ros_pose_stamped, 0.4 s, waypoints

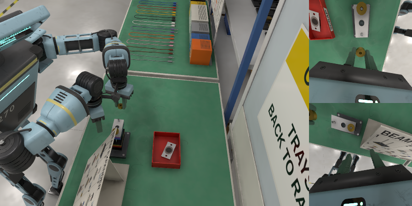R 474 34 254, 1 0 -100, 68 -73 1, 55. L 494 202 207, 0 0 -100, -100 0 0, 27. Base. Camera 878 -524 1041, -21 68 -71, 94 33 4
right_pose: {position: {x: 0.4742, y: 0.0339, z: 0.2540}, orientation: {x: 0.930, y: 0.367, z: 0.004, w: 0.002}}
right_gripper: {position: 0.0550}
left_pose: {position: {x: 0.4938, y: 0.2024, z: 0.2073}, orientation: {x: 0.707, y: -0.707, z: -0.001, w: 0.002}}
left_gripper: {position: 0.0267}
base: {forward: 0.0000, left: 0.0000, turn_left: 0.000}

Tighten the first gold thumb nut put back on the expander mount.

right_pose: {position: {x: 0.4237, y: -0.0450, z: 0.2532}, orientation: {x: 0.930, y: 0.368, z: -0.004, w: -0.001}}
right_gripper: {position: 0.0660}
left_pose: {position: {x: 0.4963, y: 0.1649, z: 0.1978}, orientation: {x: 0.687, y: -0.726, z: 0.001, w: 0.001}}
left_gripper: {position: 0.0202}
base: {forward: -0.0001, left: 0.0000, turn_left: 0.000}
